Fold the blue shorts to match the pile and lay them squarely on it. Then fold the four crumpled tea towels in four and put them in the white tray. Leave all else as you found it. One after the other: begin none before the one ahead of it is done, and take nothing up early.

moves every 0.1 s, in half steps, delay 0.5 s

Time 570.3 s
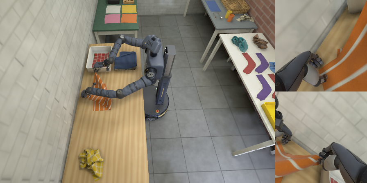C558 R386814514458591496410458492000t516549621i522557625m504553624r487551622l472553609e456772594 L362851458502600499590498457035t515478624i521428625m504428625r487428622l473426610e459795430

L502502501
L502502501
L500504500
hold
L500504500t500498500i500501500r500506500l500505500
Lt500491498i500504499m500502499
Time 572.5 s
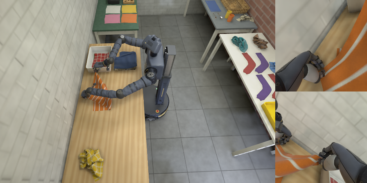C558 R386814514458591496410458492000t516549621i522557625m504553624r487551622l472553609e456772594 L362853458501600499590498457010t515464623i521440624m504437624r488440622l472437609e459796430

Lt502487494i499509497m500505499r500502500
Lt502485493i500510497m500505499l500502500
Lt502485493i500512496m500504499r500501500
Lt503485492i500513495m500503499r500502500l500502500
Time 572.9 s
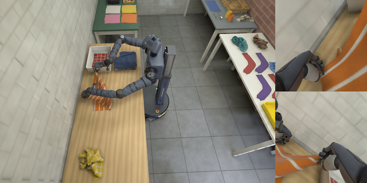C558 R386814514458591496410458492000t516549621i522557625m504553624r487551622l472553609e456772594 L362853458501600500590498457000t516454620i521444623m504439624r487441622l472440609e459796430

L500502500500500500500t503485492m500503499r500503500l500502500
Li498514495m500503499l500502500
hold
Lt503485493m501503499r500501500l500501500
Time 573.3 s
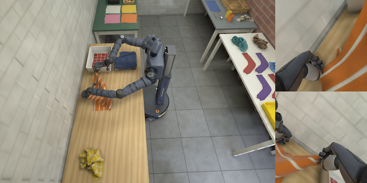C558 R386814514458591496410458492000t516549621i522557625m504553624r487551622l472553609e456772594 L362853458501600500590499457000t515451619i521444624m504444623r488443622l472442609e459796430

Li499514494m501504499r500501500l500501500
L498502499t504485493i500514495m501503499
L498500499t503496497i500506497m500498500r500495500l500496501
L498498499t501515503i501493500m500491501r500488500l500487501
